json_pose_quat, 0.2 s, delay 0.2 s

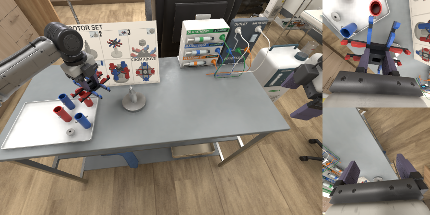R 454 -362 291, 1 1 -100, -96 27 -1, 94. L 628 264 189, -1 0 -100, 84 -55 -1, 33. Base. Camera 231 -2 585, 57 -1 -82, -2 -100 0
{"right": {"position": [0.454, -0.362, 0.291], "rotation": [0.009, -0.606, 0.795, 0.000], "gripper": 0.094}, "left": {"position": [0.628, 0.264, 0.189], "rotation": [0.001, -0.880, -0.475, 0.004], "gripper": 0.033}, "base": [0.000, 0.000, 0.000]}

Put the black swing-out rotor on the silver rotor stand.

{"right": {"position": [0.454, -0.363, 0.291]}, "left": {"position": [0.656, 0.165, 0.205], "rotation": [-0.001, -0.875, -0.484, 0.001], "gripper": 0.026}}
